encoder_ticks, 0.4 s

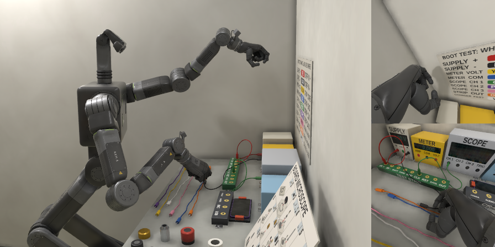R joints 14 30 -35 127 18 -78 74, 397 -86 791, 0 50 -86, 96 -25 -14, 8, tips 17 30 106, 18 64 108, 7 43 75, -10 40 66, -22 39 60. L joints 101 -2 -34 45 20 -80 44, 724 53 1258, 38 -20 -90, -91 -26 -33, 8, tips 18 -30 106, 18 -64 108, 6 -43 74, -10 -40 66, -22 -39 59. Torso joints 265. Base. Camera 267 -1493 1339, 6 98 -21, 100 -7 -5
2212,2394,1650,3489,2247,1162,2893,8,17,30,106,18,64,108,7,43,75,-10,40,66,-22,39,60,3202,2025,1662,2557,2278,1137,2550,8,18,-30,106,18,-64,108,6,-43,74,-10,-40,66,-22,-39,59,265,0,0,2048

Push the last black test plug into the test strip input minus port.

2217,2385,1645,3481,2243,1158,2894,8,17,30,106,18,64,108,7,43,75,-10,40,67,-21,39,60,3202,2025,1662,2557,2278,1137,2549,9,18,-30,106,18,-64,108,7,-43,75,-10,-41,65,-21,-39,59,265,0,0,2048
